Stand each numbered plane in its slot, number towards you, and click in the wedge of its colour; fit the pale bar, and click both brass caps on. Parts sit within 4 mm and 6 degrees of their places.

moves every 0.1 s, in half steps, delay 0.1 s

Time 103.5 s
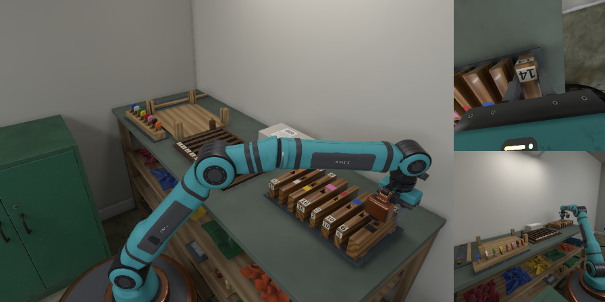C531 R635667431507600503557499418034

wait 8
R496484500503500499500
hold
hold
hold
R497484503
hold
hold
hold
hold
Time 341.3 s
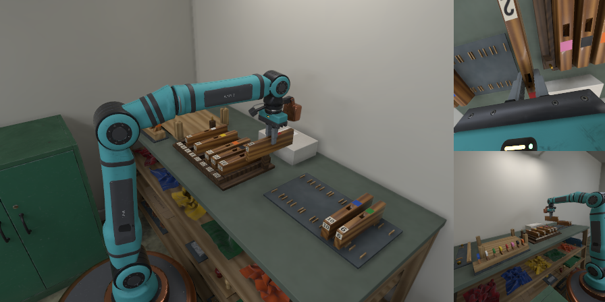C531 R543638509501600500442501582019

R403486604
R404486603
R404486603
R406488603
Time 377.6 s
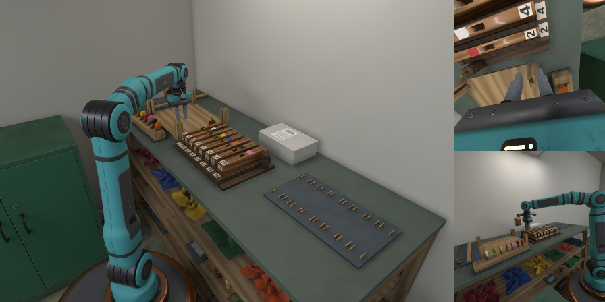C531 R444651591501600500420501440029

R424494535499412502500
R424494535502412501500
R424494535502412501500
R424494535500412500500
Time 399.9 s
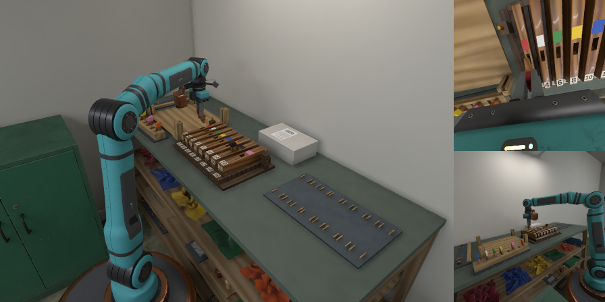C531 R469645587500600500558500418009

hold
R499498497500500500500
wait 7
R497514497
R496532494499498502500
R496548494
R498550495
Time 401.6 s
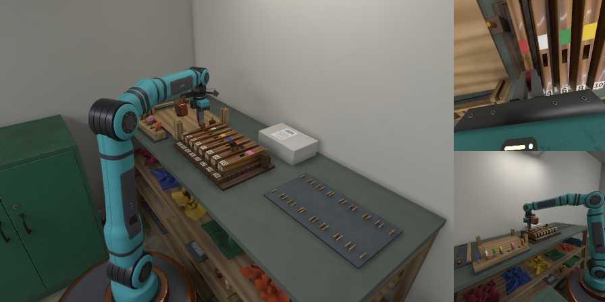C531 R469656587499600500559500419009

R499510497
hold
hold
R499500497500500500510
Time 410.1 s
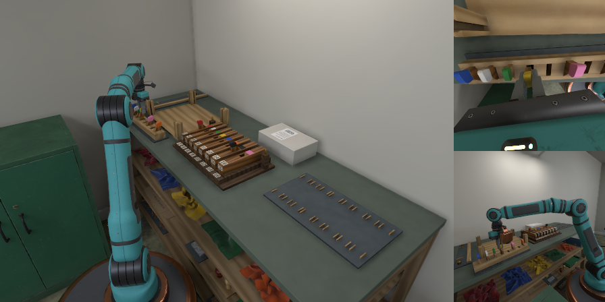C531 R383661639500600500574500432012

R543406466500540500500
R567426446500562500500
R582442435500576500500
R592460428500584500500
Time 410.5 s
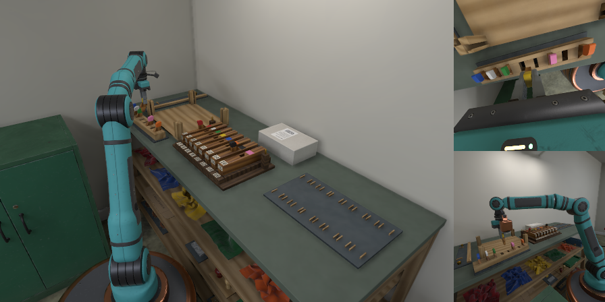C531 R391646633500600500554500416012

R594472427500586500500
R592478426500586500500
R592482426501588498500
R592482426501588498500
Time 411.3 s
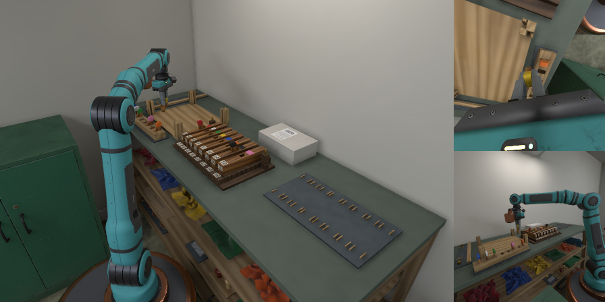C531 R424638608499600500452500412012

R592482426499586497500
R592482426499586497500
R594482427499588497500
R594482427500588500500
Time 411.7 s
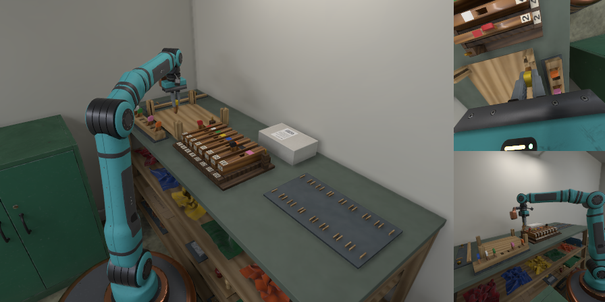C531 R441636596500600500414500449012

R592482426500588500500
R592484426500586500500
R592486426499586497500
R594490427499586497500
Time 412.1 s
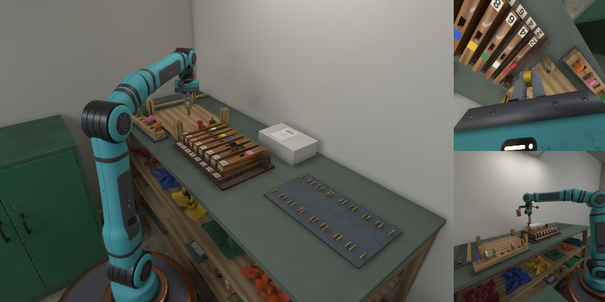C531 R458633583499600500400499501012

R594494427499586497500
R594502427500586500500
R592514428500586500500
R585534434498580499500
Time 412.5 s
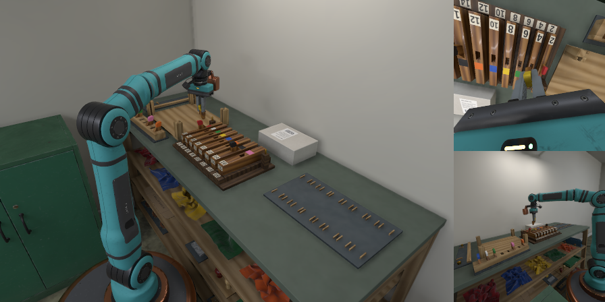C531 R474633571499600500415499552012

R574548443499568497500
R550554460499546497500
R527548477501524498500
R508530491
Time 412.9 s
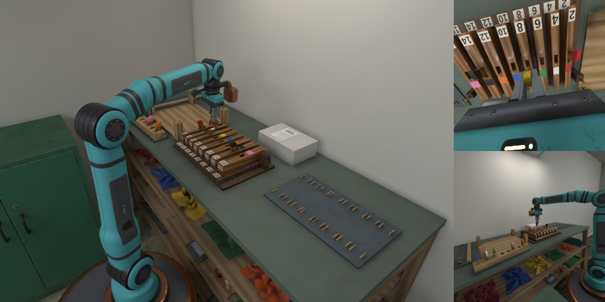C531 R486641562499600500441499580012

R502514496500502500500
hold
hold
hold
hold
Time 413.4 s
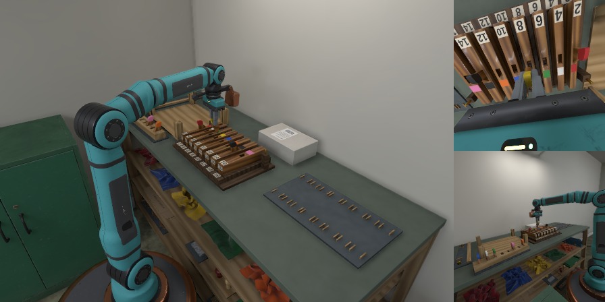C531 R487645561499600500442499582012

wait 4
R499516497499500497500
R500534496
R499550497
R499550497
R499546497
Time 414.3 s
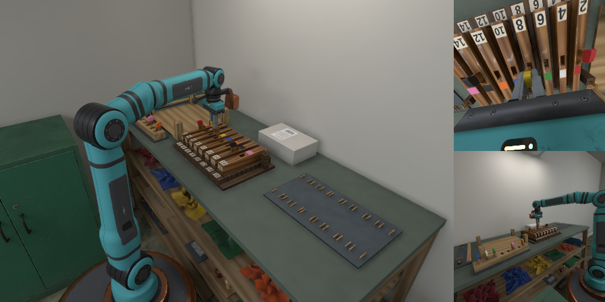C531 R487650561500600499442501582012

R499540497
R499530497
R499522497
hold
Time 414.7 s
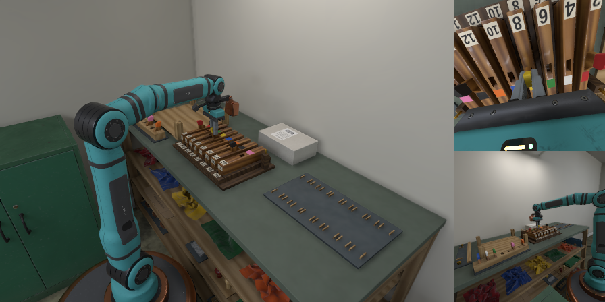C531 R487657561500600500442501582012

hold
hold
R501500498500500500510
R501500498500500500507
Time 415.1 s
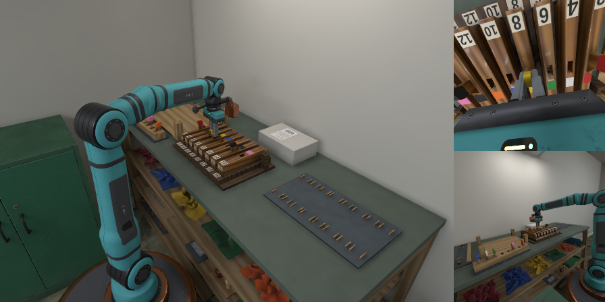C531 R487659561500600500442500582012

hold
R499496497
R499492497
R501478498
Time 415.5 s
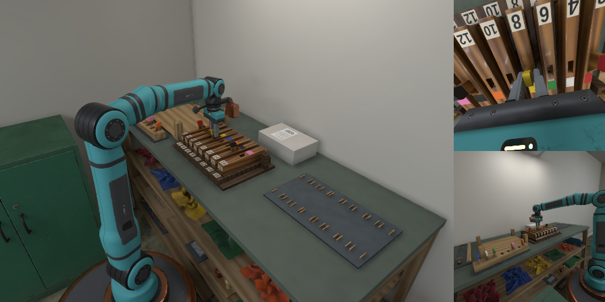C531 R487659561500600500442501582019

R504460502
R510448507
R513446510
R512462507
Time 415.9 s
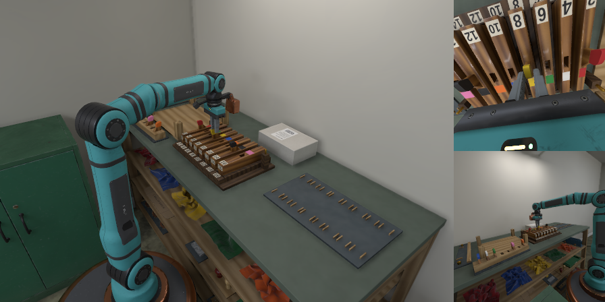C531 R488653562500600500442501582019

hold
hold
R499498497502500501482
hold
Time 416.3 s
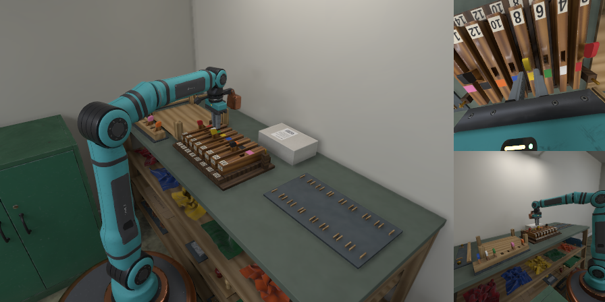C531 R489649563500600500442500582019

hold
hold
R499500497
R499508497
R499516497
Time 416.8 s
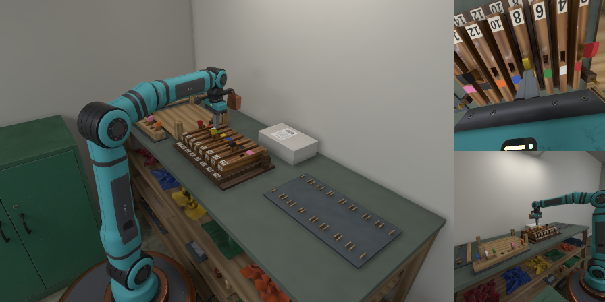C531 R489649563500600500442500582000

R499522497
R499522497
R501526498
R499530497
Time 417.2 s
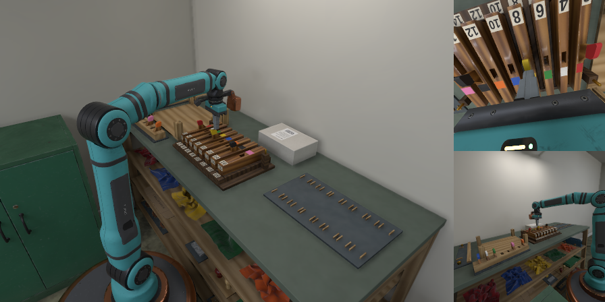C531 R490651563500600501442499582000

hold
hold
R499514497
R499494497
R498464499
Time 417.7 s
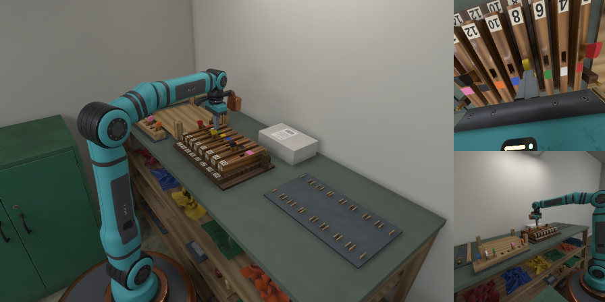C531 R489651563500600501442499582000

R490434502499500497525
R466422518501500498500
R438434539
R413460561500498500500
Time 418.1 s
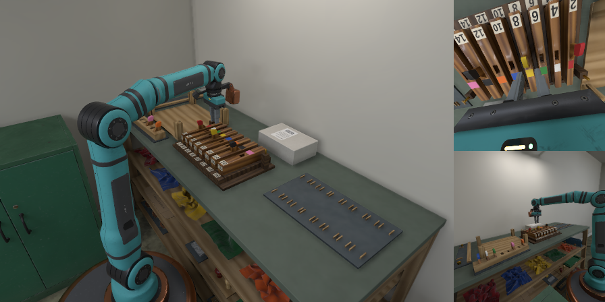C531 R487642565500600500442500582025

R400478572
R393492578
R391498577
R391502577501498503500
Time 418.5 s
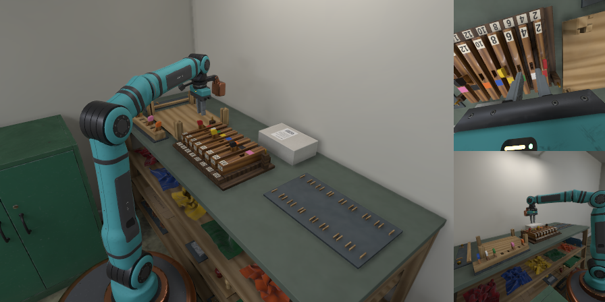C531 R469638578501600500442501581025

R391506577
R391508577
R391510577
R391508577
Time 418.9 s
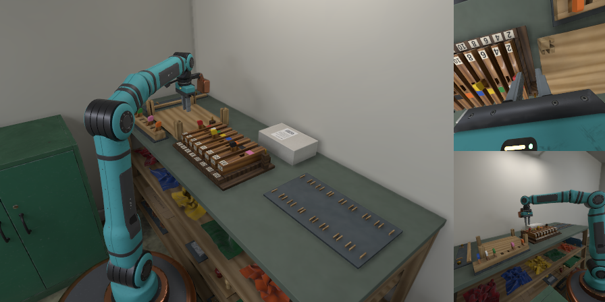C531 R450639592500600500441500581025

R391510577502498501500
R391508577
R391508577
R391508577
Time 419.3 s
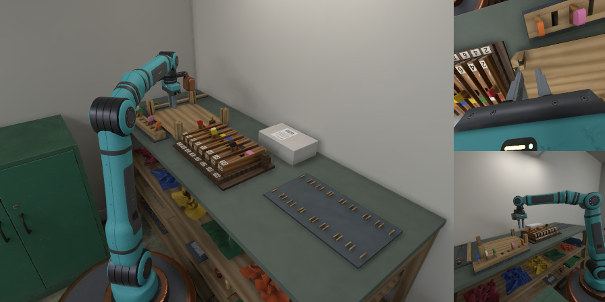C531 R431641606500600500440500580025

R391510577
R391510577
R392508576499498502500
R392510576
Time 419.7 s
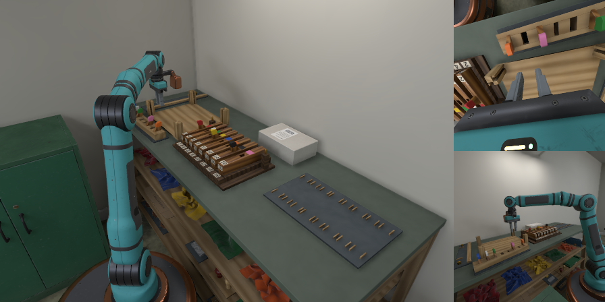C531 R412644621500600500440500580025

R391510577
R391514577502498501500
R394516576
R397522573
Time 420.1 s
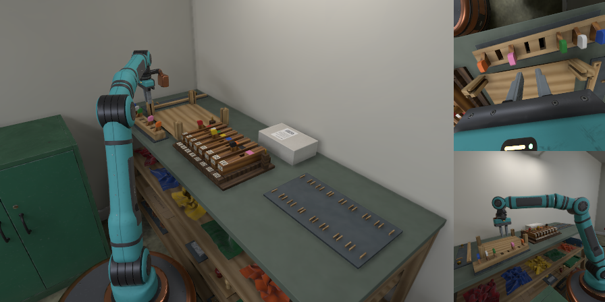C531 R393646635500600500439500579025

R404528568
R426532551
R452530532
R477518512
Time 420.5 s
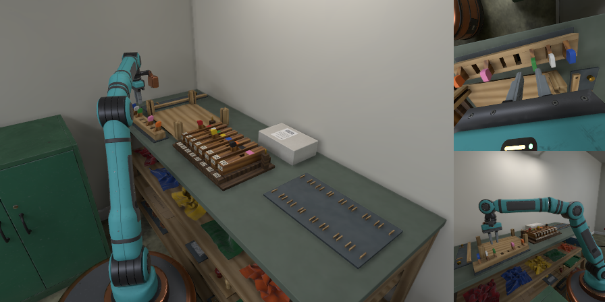C531 R377652646500600500439500579025

hold
hold
hold
hold
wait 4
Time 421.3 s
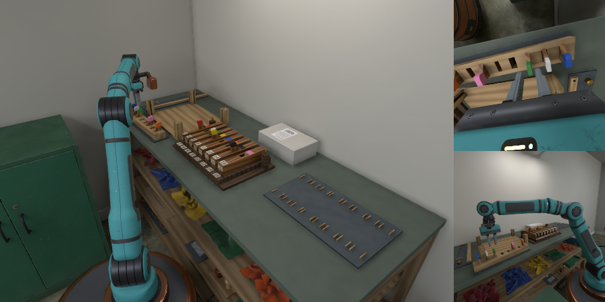C531 R375653647500600500439500579025

hold
R499516497500498500500
R501538498
R501554498
R502552496
R500546496
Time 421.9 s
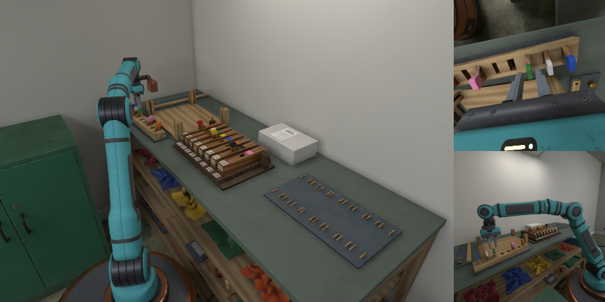C531 R375659648500600500438500579025

R500540496
R499530497
R499520497
R499508497
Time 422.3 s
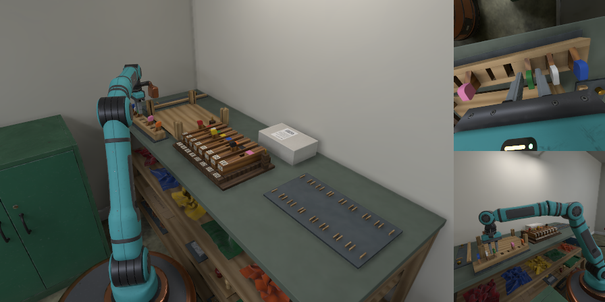C531 R376667647500600500438500579025

R499502497
hold
R499498497500500500475
hold
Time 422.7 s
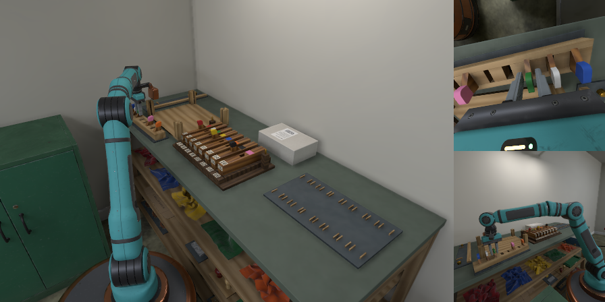C531 R375669647500600500438500579025

hold
hold
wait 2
R501496498497500507500
R503494499493500512500
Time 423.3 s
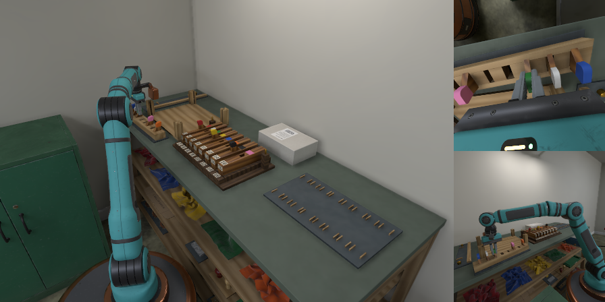C531 R375669647500600500438500579011

R503494499493500512500
R501494498497500507500
R499492497505500498500
R496490494513500490500
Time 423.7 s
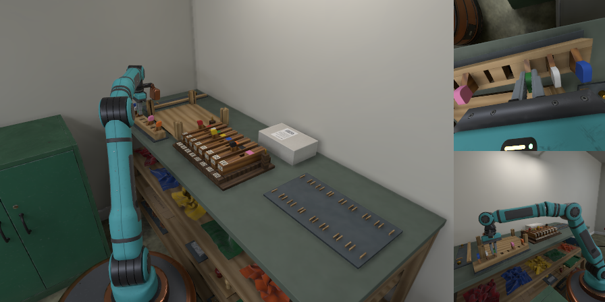C531 R376668648495600496438499579011

R496488494514500487500
R494486493515498485500
R498490495511500489500
R499492497
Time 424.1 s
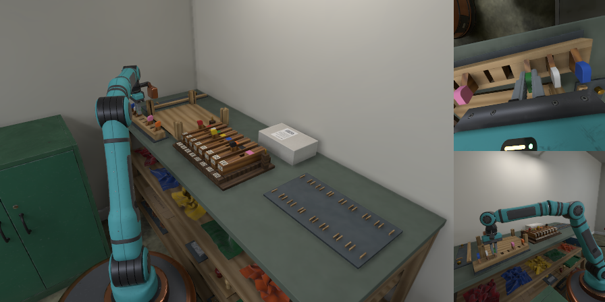C531 R375668647503600504438499579011

R501494498498500504500
R502494501493498512500
R504494502488500517500
R504494502488500519500
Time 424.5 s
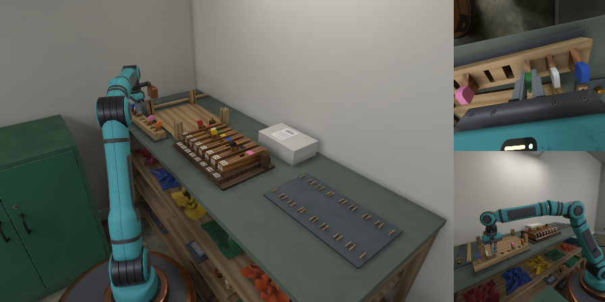C531 R375667647500600502438499578011

R502494501492500514500
R501494498
R497494497505500498500
R496492494511500489500
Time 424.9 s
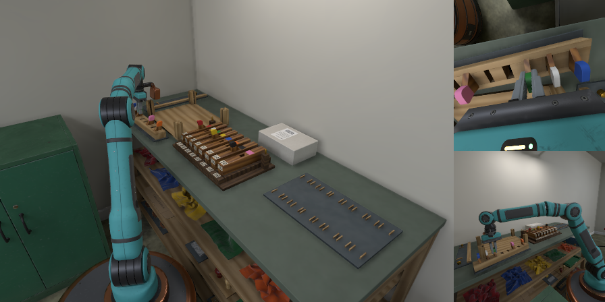C531 R376667648494600497438499578011

R494490493515500485500
R494488493515500485500
R496490494510500487500
R499494497505500493500
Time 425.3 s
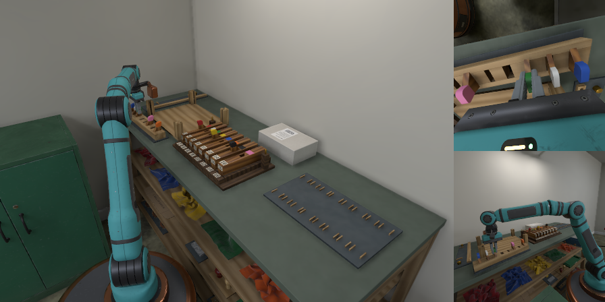C531 R375667647503600505438498579011

R501494498498500506500
R502494501492500514500
R504494502487500521500
R504496502485500520500
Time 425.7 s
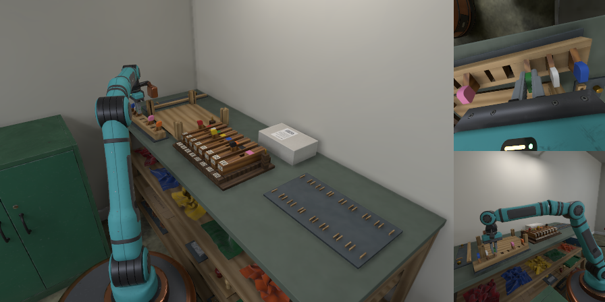C531 R375667647500600502438498578011

R502496501489500515500
R501494498497500507500
R497494497506500496500
R496490494512500488500
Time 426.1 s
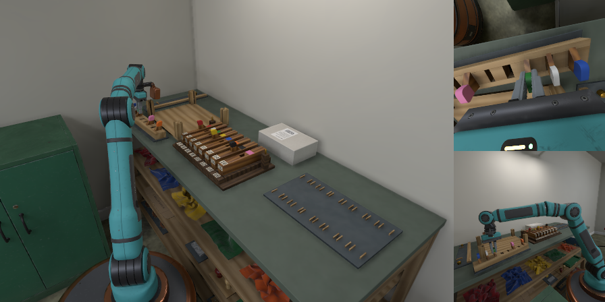C531 R376667648493600496438499578011

R494490493516500483500
R492488492517500481500
R496490494513500486500
hold
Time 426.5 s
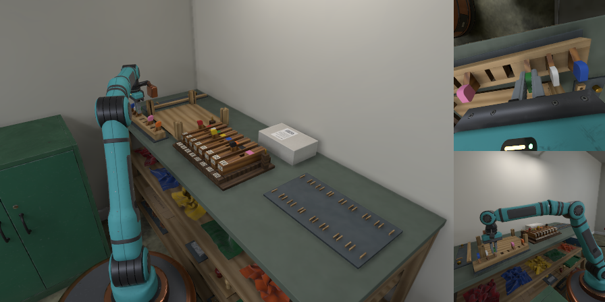C531 R375666647504600505438498579011

R503494499498500506500
R504494502489500515500
R506496502484500522500
R506498502484500523500
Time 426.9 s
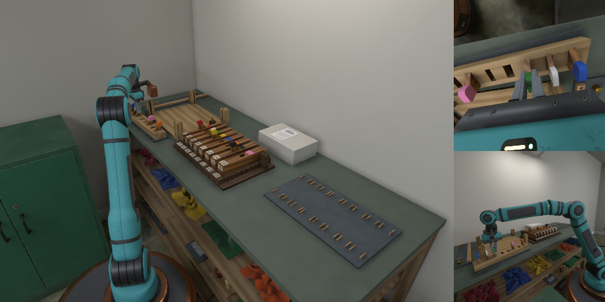C531 R375666647501600502438499578011

R504496502488500519500
R501494498496500509500
R497494497506500496500
R494492493515500485500
